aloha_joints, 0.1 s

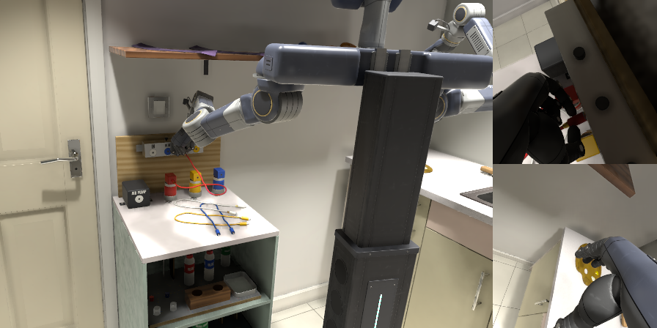R joints 93 101 -42 90 100 -100 7, 373 -439 538, 0 0 -100, 100 0 0, 96, tips 15 -12 123, 21 106 124, 4 106 125, -13 107 122, -28 104 102. L joints 31 68 -58 43 31 -88 118, 664 385 180, 36 -24 -90, 26 -90 34, 5, tips 14 -33 106, 18 -61 109, 7 -45 63, -10 -43 56, -22 -42 51. Torso joints 709. Base. Camera -857 519 640, 92 -24 -31, -23 -97 6
[0.542, 1.194, -1.008, 0.753, 0.540, -1.533, 2.062, 0.05, 0.014, -0.033, 0.106, 0.018, -0.061, 0.109, 0.007, -0.045, 0.063, -0.010, -0.043, 0.056, -0.022, -0.042, 0.051, 1.617, 1.757, -0.730, 1.578, 1.752, -1.750, 0.116, 1.00, 0.015, -0.012, 0.123, 0.021, 0.106, 0.124, 0.004, 0.106, 0.125, -0.013, 0.107, 0.122, -0.028, 0.104, 0.102, 0.709, 0.000, 0.000, 0.000]

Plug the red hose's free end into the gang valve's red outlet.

[0.589, 1.168, -1.043, 0.841, 0.539, -1.542, 2.088, 0.06, 0.015, -0.033, 0.106, 0.017, -0.062, 0.108, 0.007, -0.044, 0.067, -0.010, -0.041, 0.058, -0.021, -0.041, 0.051, 1.617, 1.757, -0.730, 1.577, 1.752, -1.750, 0.116, 1.00, 0.015, -0.012, 0.123, 0.021, 0.106, 0.124, 0.004, 0.106, 0.125, -0.013, 0.107, 0.122, -0.028, 0.104, 0.102, 0.709, 0.000, 0.000, 0.000]
